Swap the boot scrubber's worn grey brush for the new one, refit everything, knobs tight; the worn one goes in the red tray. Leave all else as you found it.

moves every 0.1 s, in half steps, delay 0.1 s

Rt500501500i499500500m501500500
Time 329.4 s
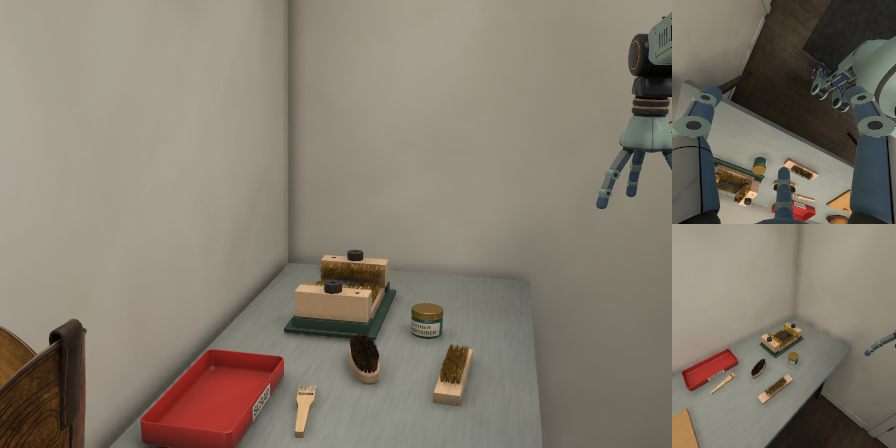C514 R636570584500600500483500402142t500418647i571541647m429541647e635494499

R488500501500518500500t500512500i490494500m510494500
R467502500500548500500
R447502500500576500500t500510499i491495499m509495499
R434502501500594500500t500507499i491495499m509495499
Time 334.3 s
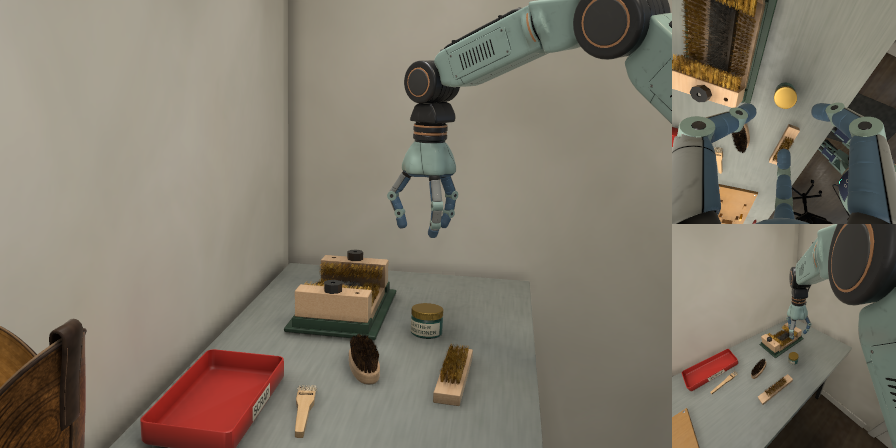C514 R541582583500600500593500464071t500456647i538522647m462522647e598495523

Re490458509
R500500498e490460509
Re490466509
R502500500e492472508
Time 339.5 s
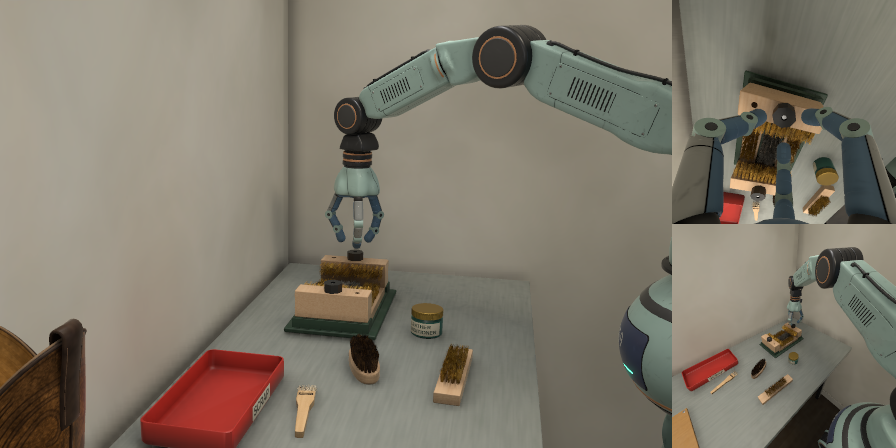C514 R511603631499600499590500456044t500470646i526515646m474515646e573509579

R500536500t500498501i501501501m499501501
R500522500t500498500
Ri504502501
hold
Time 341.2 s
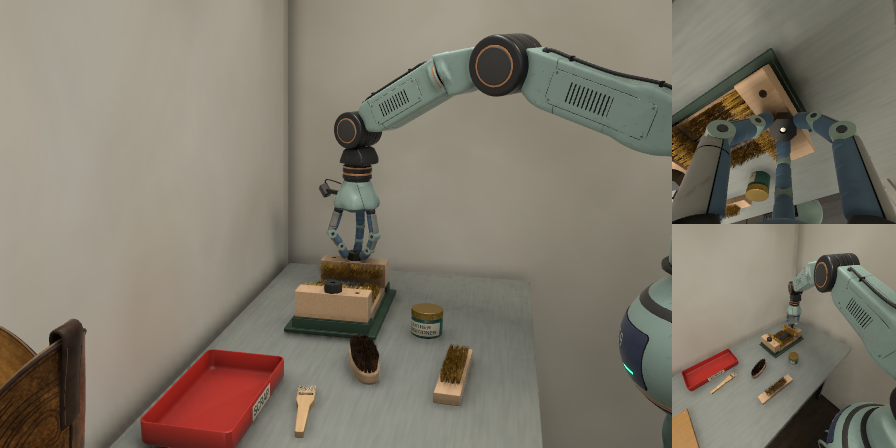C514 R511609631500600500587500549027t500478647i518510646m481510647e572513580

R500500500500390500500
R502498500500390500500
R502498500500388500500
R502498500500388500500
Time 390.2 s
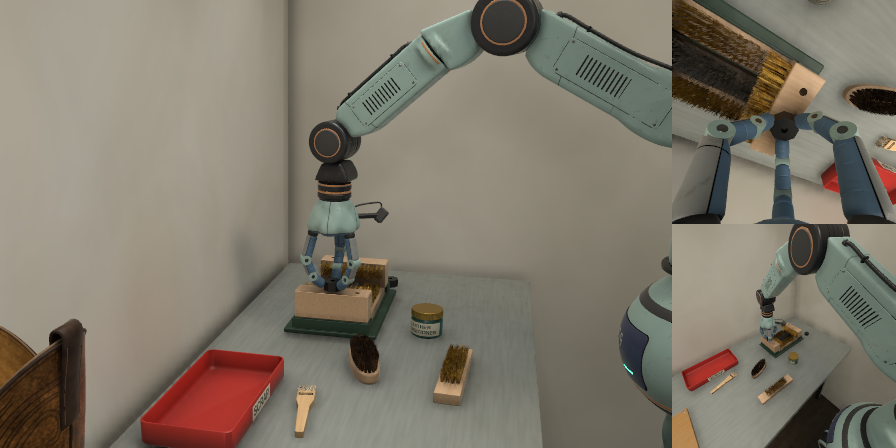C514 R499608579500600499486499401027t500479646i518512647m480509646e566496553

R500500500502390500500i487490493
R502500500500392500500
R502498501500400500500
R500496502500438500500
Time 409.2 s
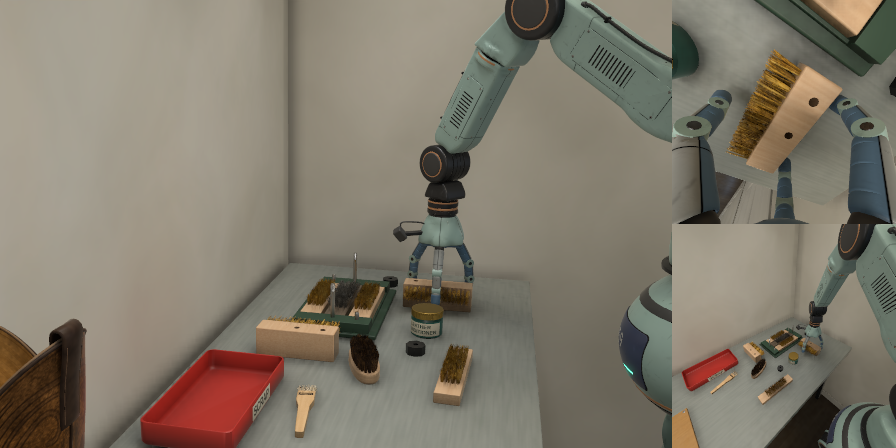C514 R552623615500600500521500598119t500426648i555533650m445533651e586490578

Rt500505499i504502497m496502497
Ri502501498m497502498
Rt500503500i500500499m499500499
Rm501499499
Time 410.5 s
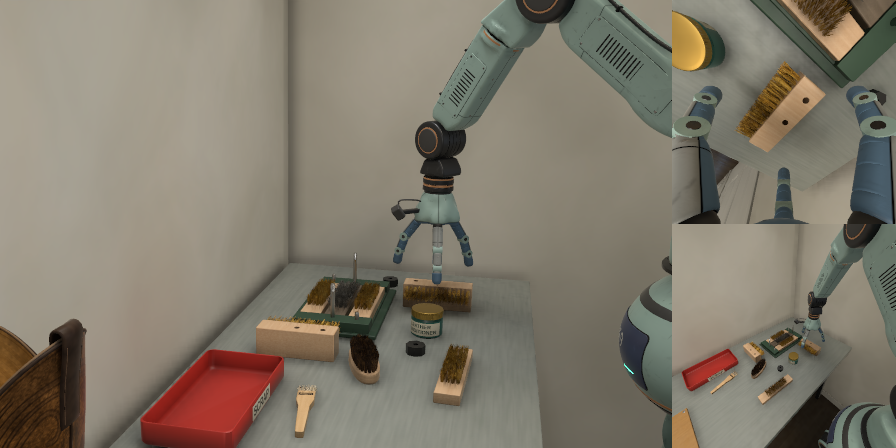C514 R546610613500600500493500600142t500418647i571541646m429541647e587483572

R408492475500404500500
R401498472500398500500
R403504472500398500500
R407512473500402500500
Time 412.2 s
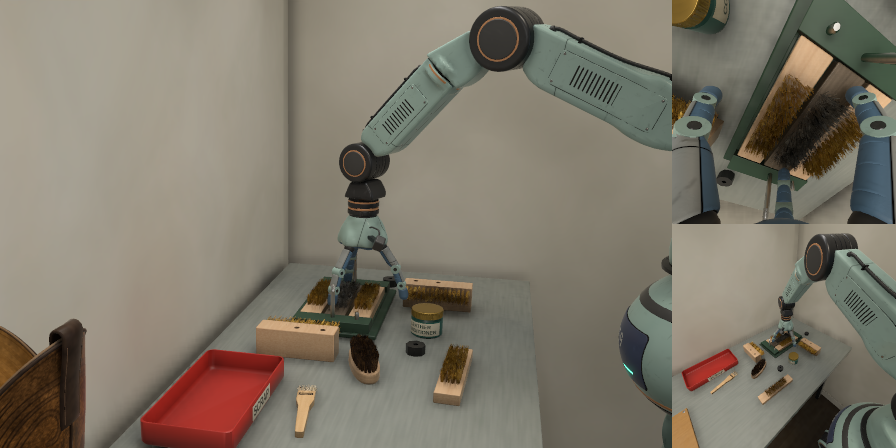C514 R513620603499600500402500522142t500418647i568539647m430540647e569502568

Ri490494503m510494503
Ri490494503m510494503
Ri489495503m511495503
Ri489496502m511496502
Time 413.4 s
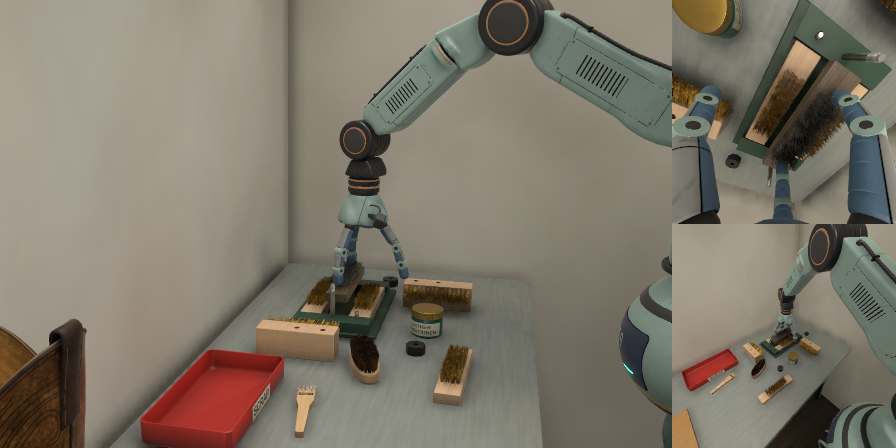C514 R513608603499600500402499522130t500418647i560532651m438533650e572496566

R500442500
R497446495
R491456480
R482470459
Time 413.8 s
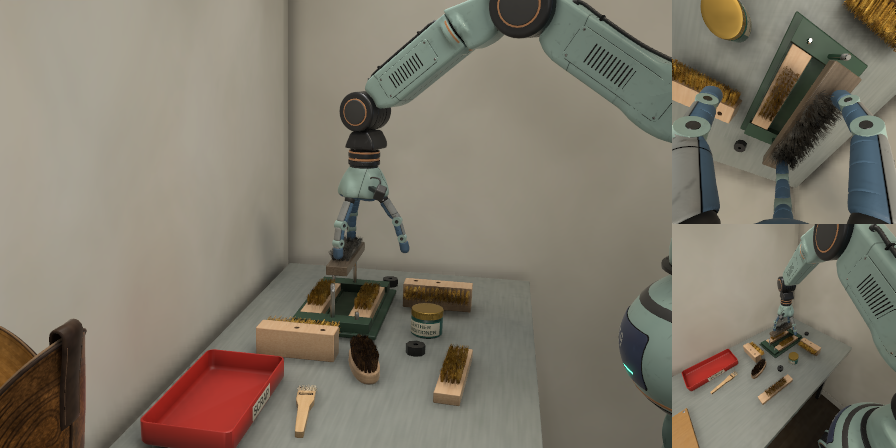C514 R513596602499600500402499522130t500418647i560532651m438533650e576489563

R472478435
R463484414
R458486403
R456492400
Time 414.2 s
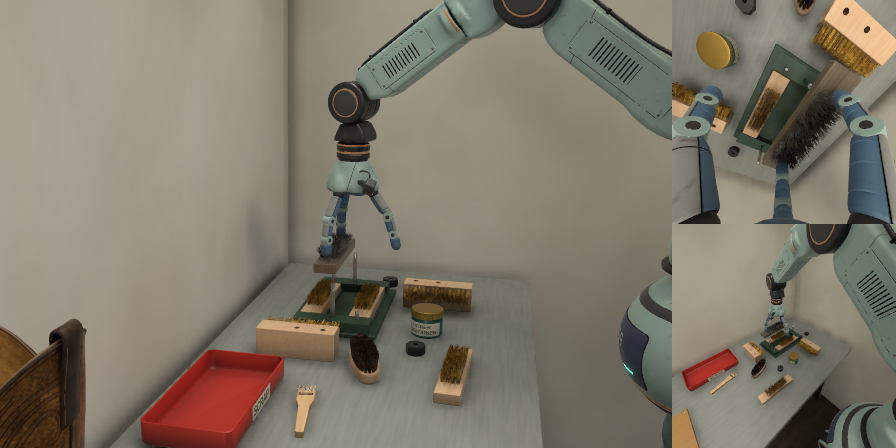C514 R507591587500600500402500522130t500418647i560532651m438533650e575485556

R458494399
R458496399
R458496401
R458498399
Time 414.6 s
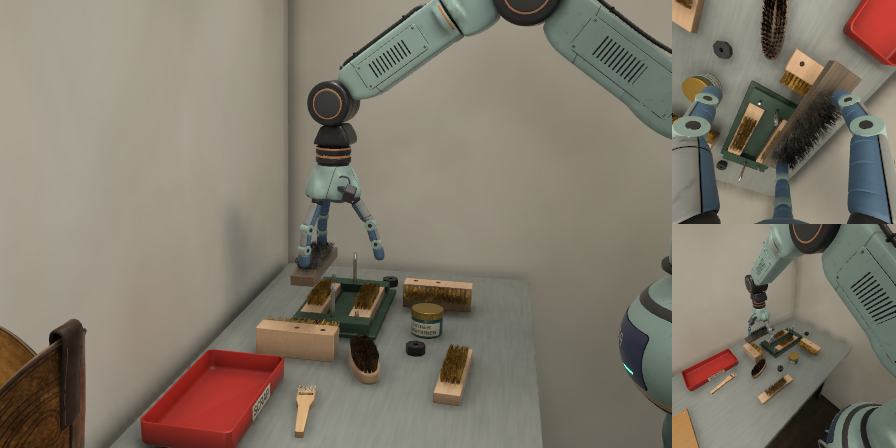C514 R498590565500600500402500522130t500418647i560532651m438533650e571485545

R458500399
R456500402
R456500402
R458502401
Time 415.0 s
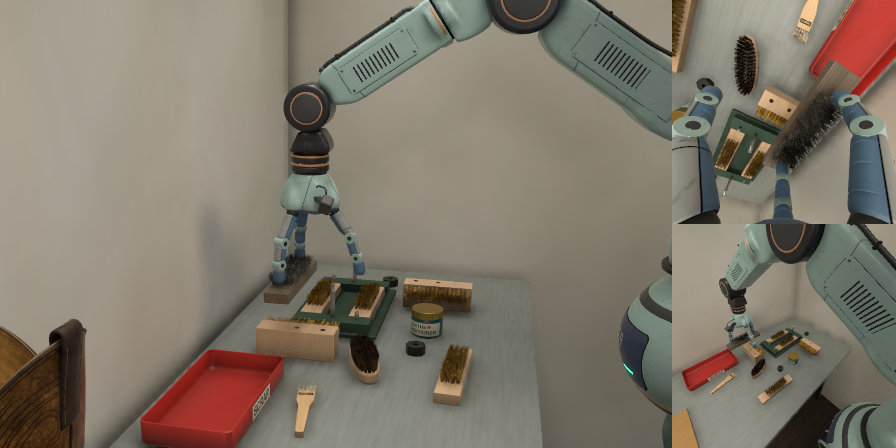C514 R489590542500600500402500522130t500418647i560532651m438533650e566488535

R458504401
R458504399
R458506401
R458510403
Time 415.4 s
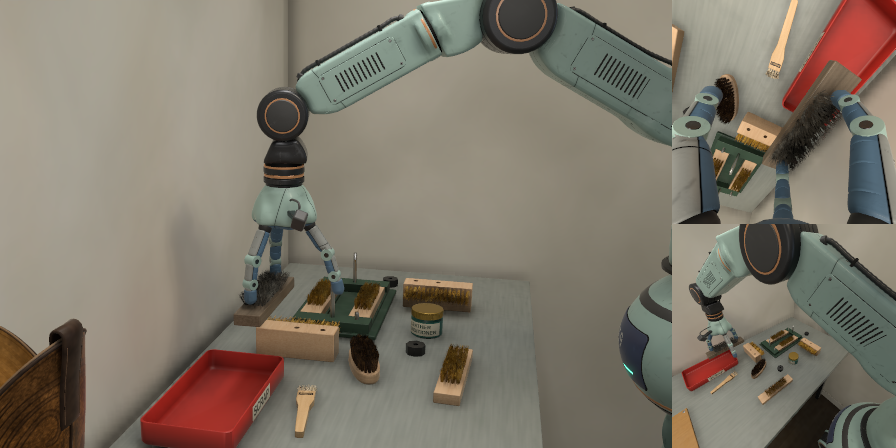C514 R479591517500600500402500522130t500418647i560532651m438533650e560497522

R465514420
R473518439
R485528464
R495540487
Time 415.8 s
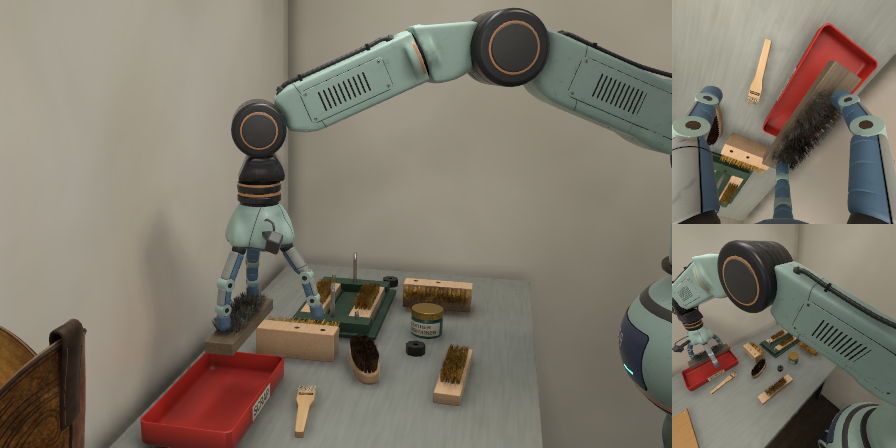C514 R474594504500600500402500522130t500418647i560532651m438533650e556505516

R498554499
R500564500
R500558500
R500546500
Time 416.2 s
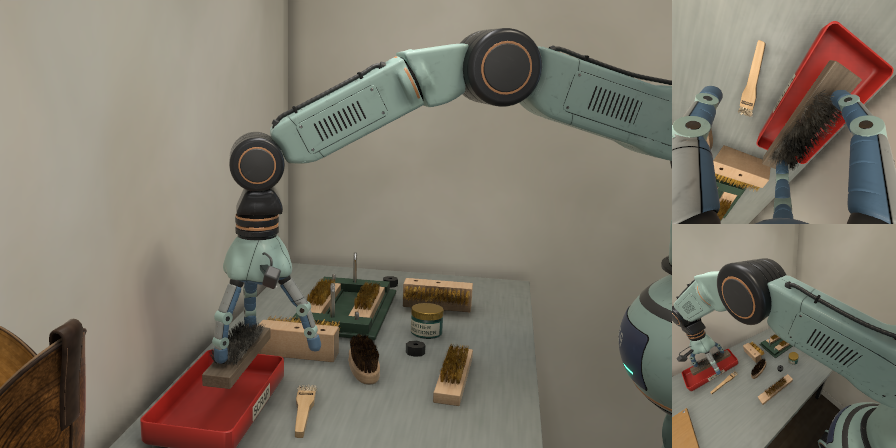C514 R473607503500600500402500522130t500418647i560532651m438533650e554511514

R500524500
hold
hold
hold
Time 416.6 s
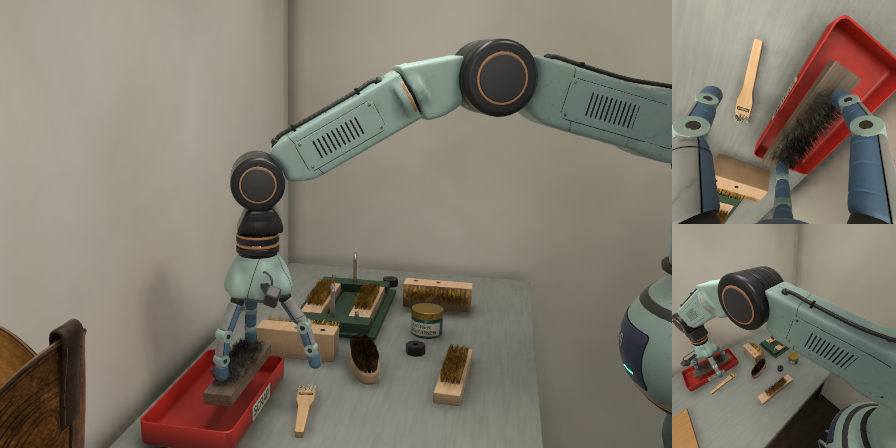C514 R473611503500600499402500522130t500418647i560532651m438533650e553515514

Rt500492496
Rt500486493
Rt500487493
Rt500487492
Rt500488491
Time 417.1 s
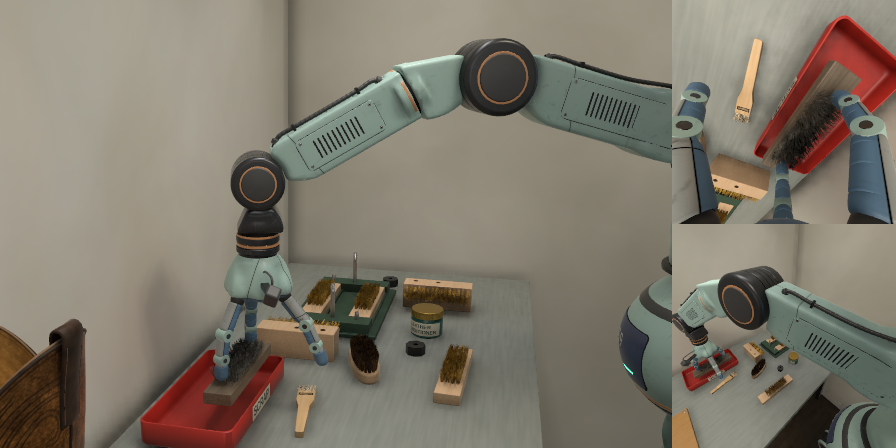C514 R473611503500600499402500522138t500406641i560532651m438533650e553515514

Rt500489492
hold
hold
hold
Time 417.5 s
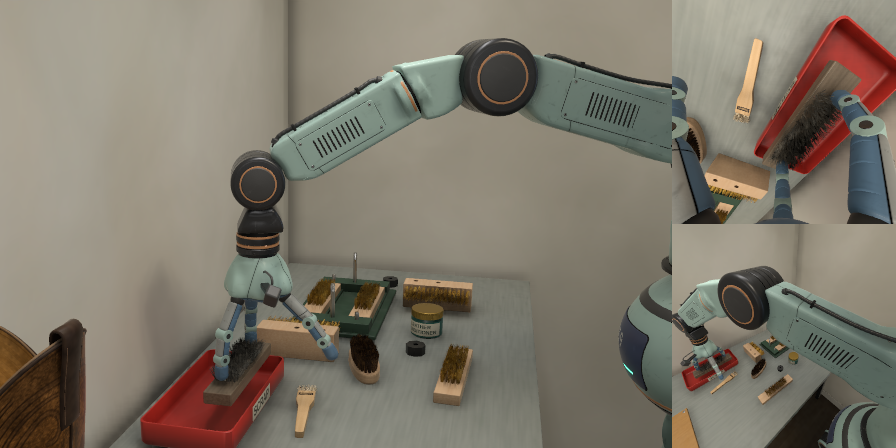C514 R473611503500600499402500522142t500393632i560532651m438533650e553515514

R499516504
R497534505
R497544505
R500544502
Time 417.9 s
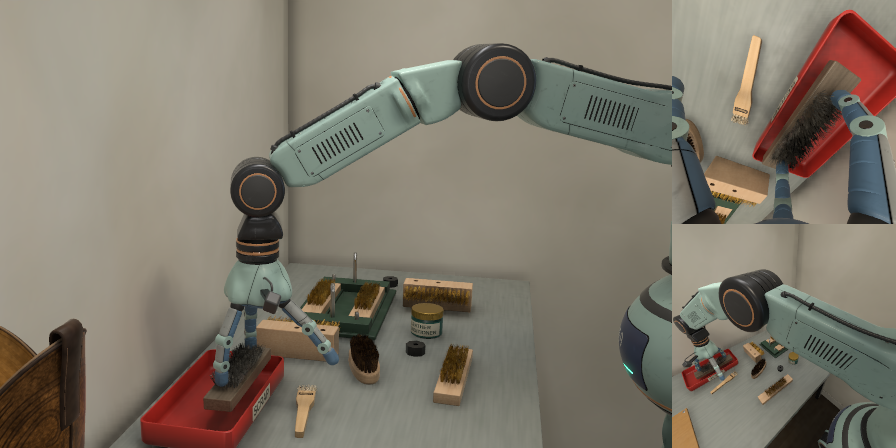C514 R473615504500600499402500522142t500392631i560532651m438533650e552517514

R500532500
R500518498
R500508500
hold
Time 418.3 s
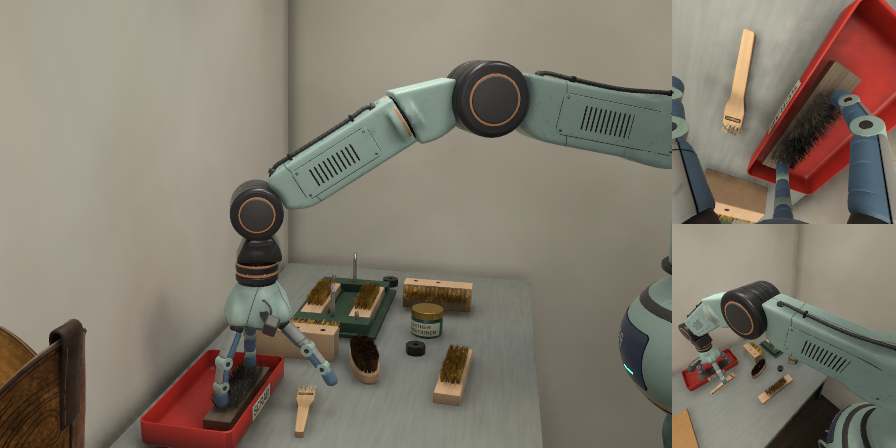C514 R473622504500600499402500522142t500392631i560532651m438533650e551522514

hold
hold
Rt500497497i504502500m496502500
Ri504502499m496502499
Ri505503499m495503499
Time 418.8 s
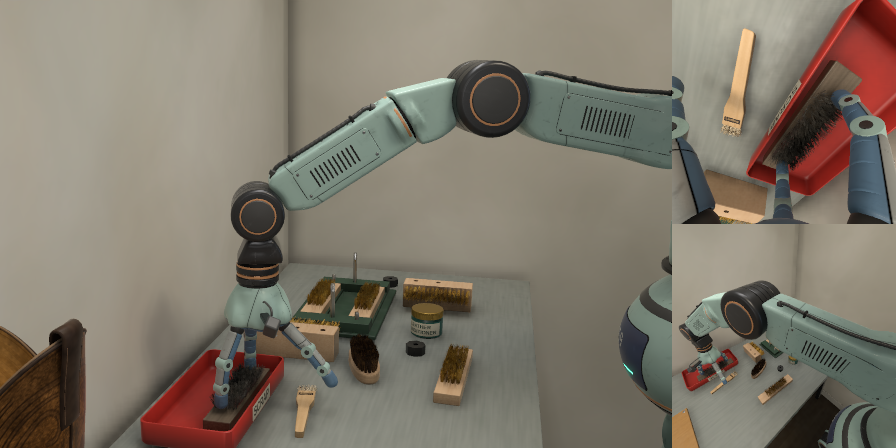C514 R473622504499600499402499522142t500392630i561533651m438533650e551522514

Ri505503498m495503498
Ri508506496m492506496
Ri509507495m491507495
Rt500501500i509507495m492507495
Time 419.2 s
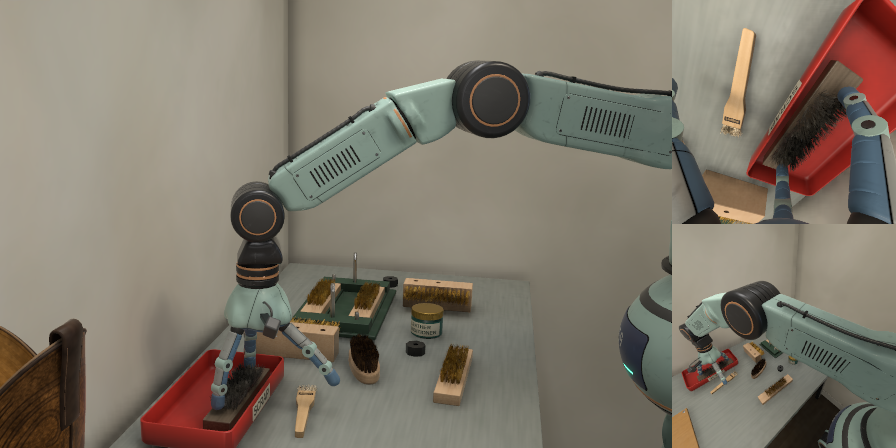C514 R473622504499600499402500522142t500389628i569538648m430538648e551522514

Rt500501501i507505497m494505497
Rt500502501i504503498m497503498
hold
hold
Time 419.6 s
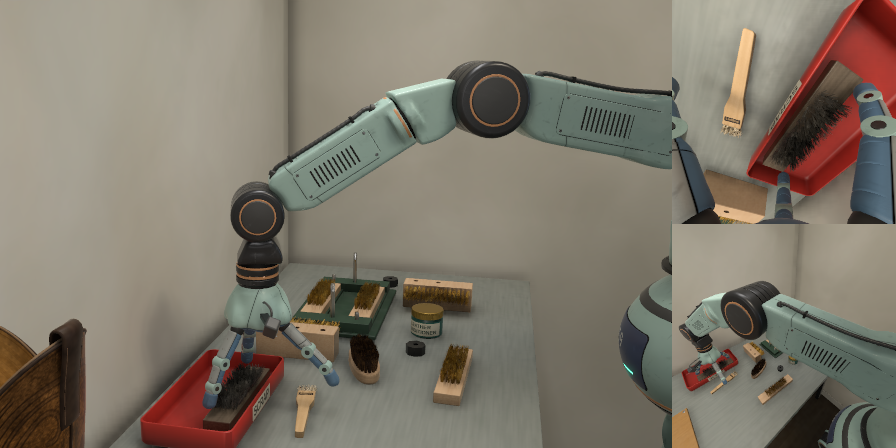C514 R473622504500600499402500522142t500391629i577544644m423544644e551522514

R500480500t500526517i494497503m506497503
R500460500
R500444500t500522514
R500436500
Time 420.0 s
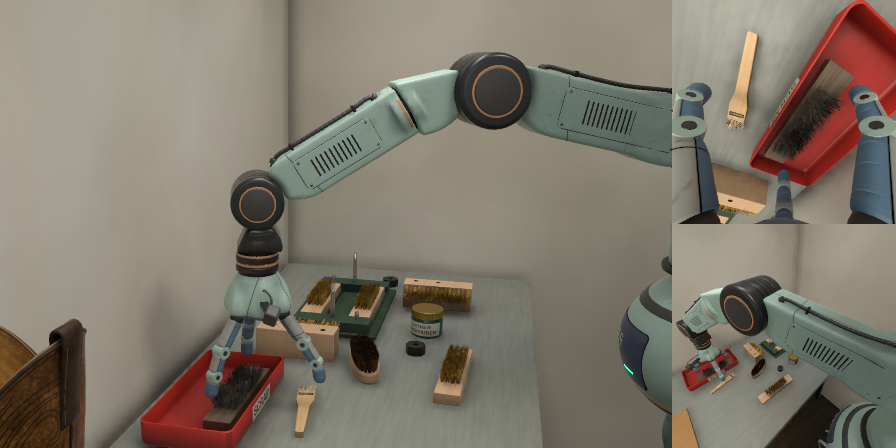C514 R473617504499600499402500522142t500413644i573542646m428542646e551519515

R500434500
R500440500t500501500
R504460501
R511478504
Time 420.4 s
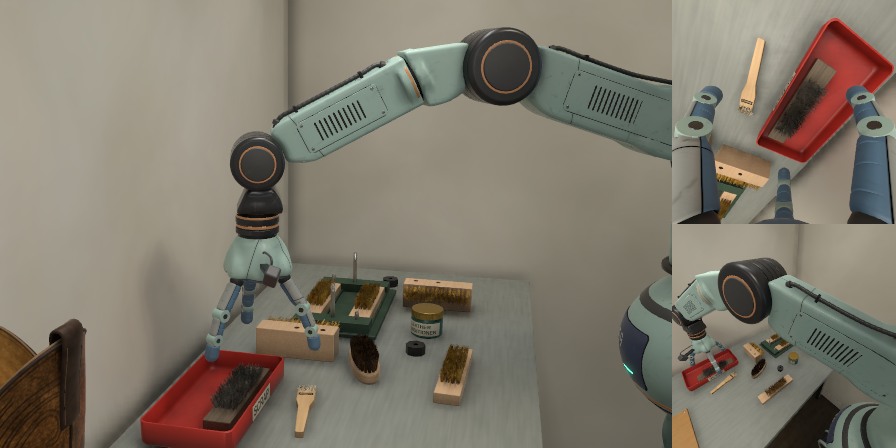C514 R473603504499600499402499522142t500418647i571541647m429541647e554511515

R533492509502502500500
R555498514
R578498518
R594500523500502498500
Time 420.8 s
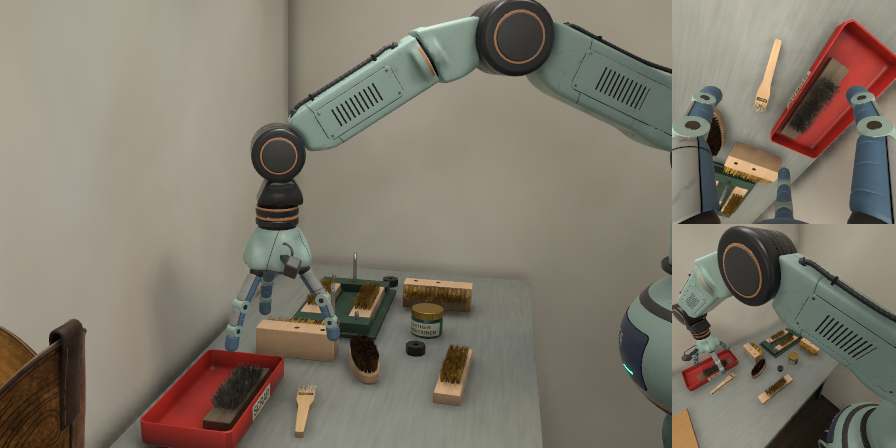C514 R482602506499600500403499522142t500418647i571541647m429541647e558502516

R601500525
R601502525
R601504525500502498500
R603504527
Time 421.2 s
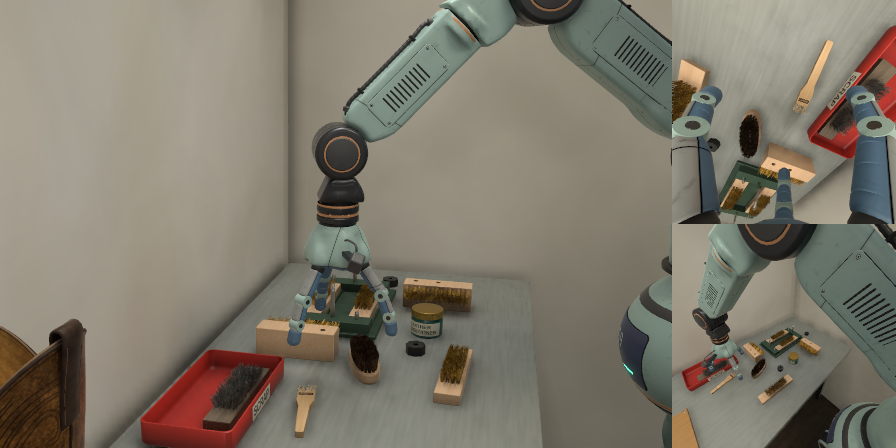C514 R503602512499600500403499523142t500418646i571541647m429541647e568485519

R603506527
R603508525500502498500
R603510525
R601512525
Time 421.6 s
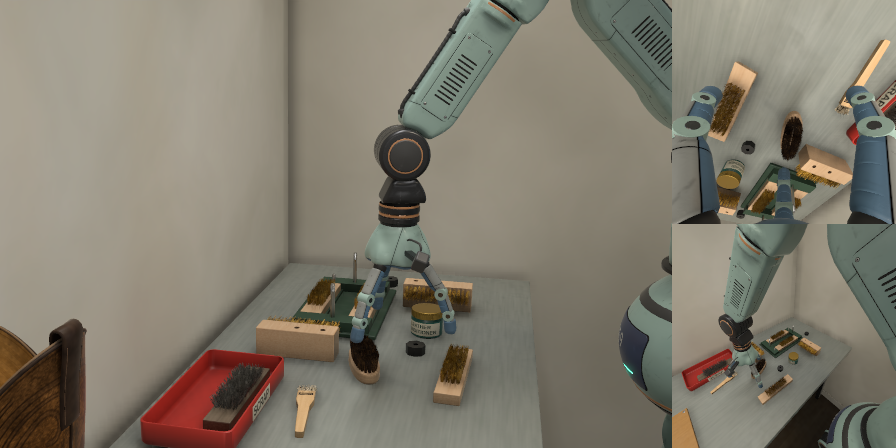C514 R526604519499600499403499525142t500418646i571541647m429541647e578474522

R601516525
R599522526502502500500
R589530522
R576536519500502498500
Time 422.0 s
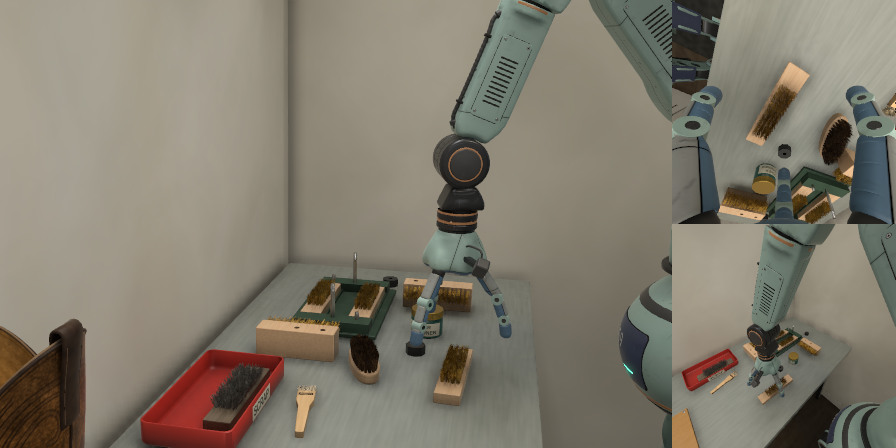C514 R549609525499600500403499526142t500418646i571541647m429541647e585468526

R553540514
R527536508
R511522502
hold
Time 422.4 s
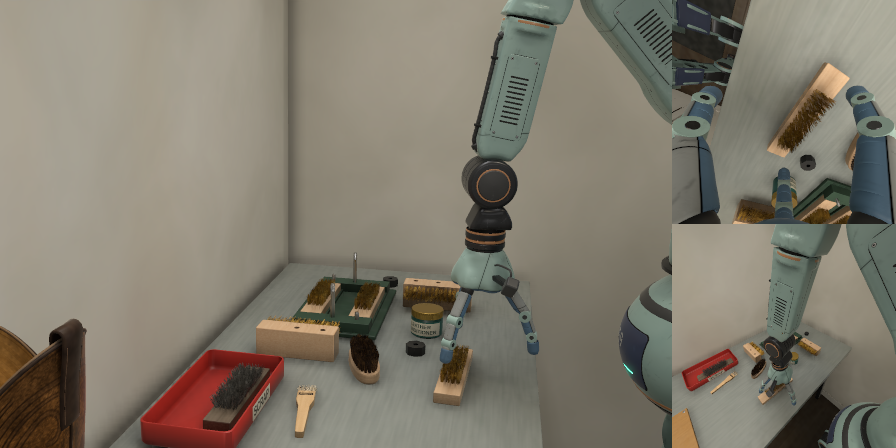C514 R557616528500600500404500526142t500418646i571541647m429541647e582470528

hold
hold
R495514503
R493530506
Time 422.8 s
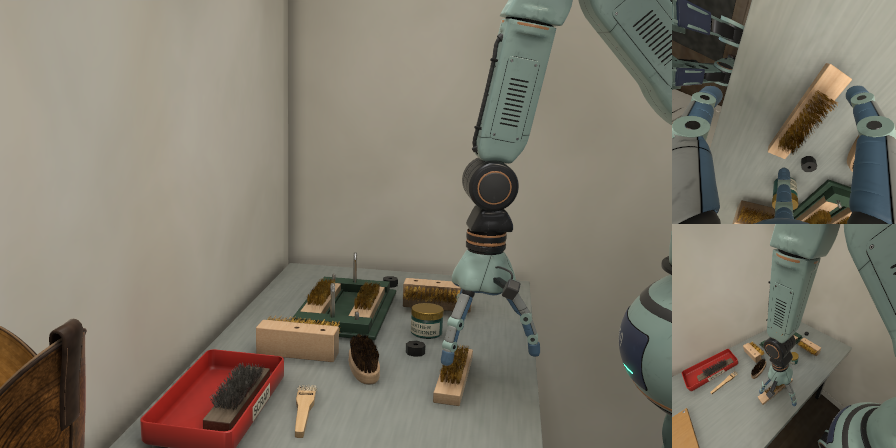C514 R557616527500600500404500526142t500418646i571541647m429541647e582471528

R495536505
R498530500
R500518500
hold
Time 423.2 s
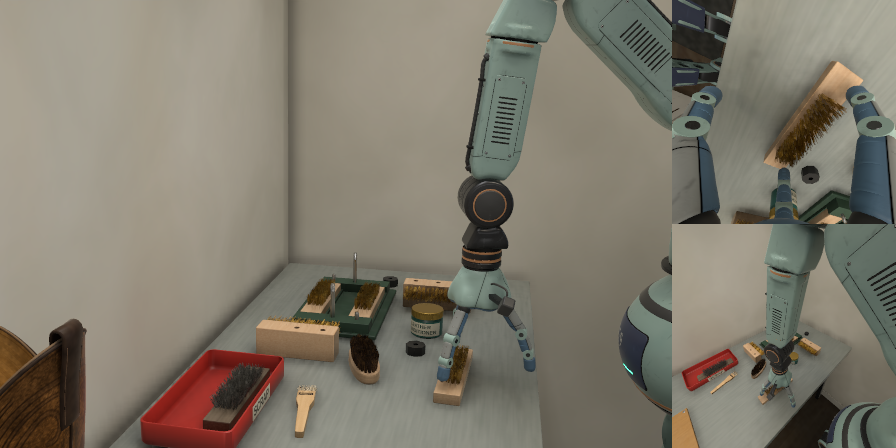C514 R556623528500600500404500526142t500418646i571541647m429541647e576476528

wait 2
Ri500500499
Ri490494504m510494504
hold
Ri490494503m510494503
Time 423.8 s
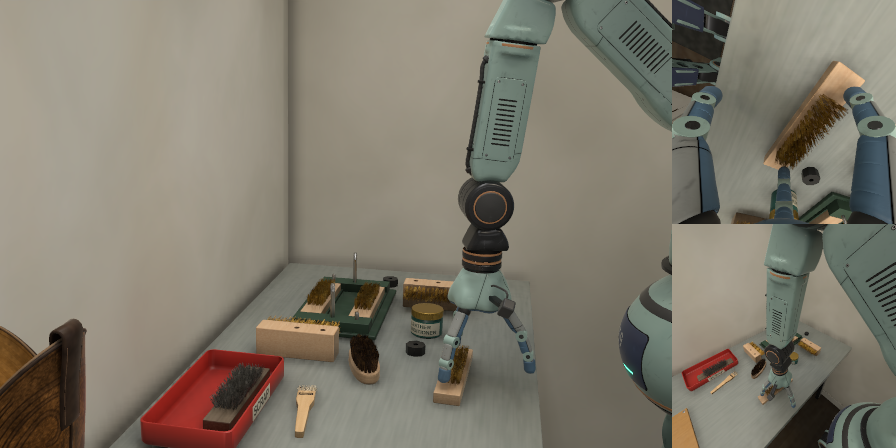C514 R556624528500600500404500526142t500418647i567538648m433539648e575477528

Ri490494503m510494503
Ri490494502m510494502
Ri489496502m511495502
Ri489497502
